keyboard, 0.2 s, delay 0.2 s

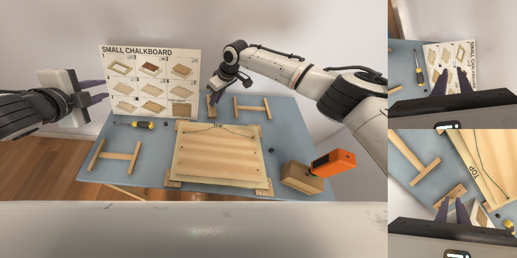R 96 498 477, -13 98 14, -76 -1 -65, 21. L -295 317 362, 0 52 85, 1 -85 52, 30. Base. Head 0 57. Camera 569, 0 84 55, 100 0 0

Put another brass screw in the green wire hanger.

R> f9
